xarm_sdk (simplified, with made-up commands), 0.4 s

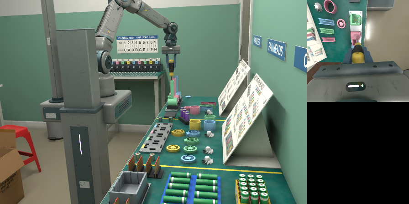R 502 -294 1055, -1 0 -100, -9 100 0, 31. Base. Camera -1285 -548 1285, 95 20 -24, 20 -98 -4
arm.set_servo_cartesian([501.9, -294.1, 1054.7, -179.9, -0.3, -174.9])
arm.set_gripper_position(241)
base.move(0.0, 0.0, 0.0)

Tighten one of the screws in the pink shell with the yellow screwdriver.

arm.set_servo_cartesian([503.1, -290.7, 1053.6, -179.8, -0.5, -223.0])
arm.set_gripper_position(2)
